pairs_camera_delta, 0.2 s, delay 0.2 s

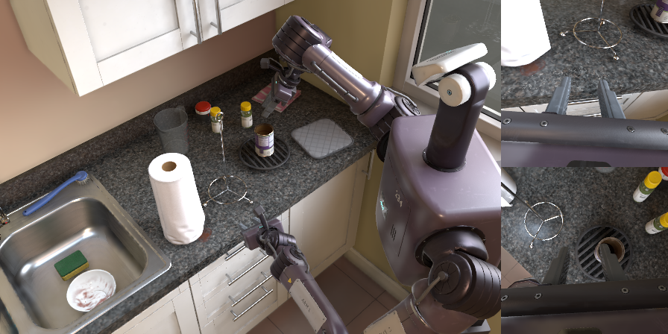R 49 -187 1600, -48 60 64, 4 -71 70, 40. L -4 171 1487, -39 -16 91, 88 -36 32, 36. Camera 1235, -4 -72 -69

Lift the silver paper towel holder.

R: position x=-33 y=-11 z=-60 rotation rx=-0.8 ry=-10.3 rz=-13.8 | L: position x=+0 y=+1 z=+0
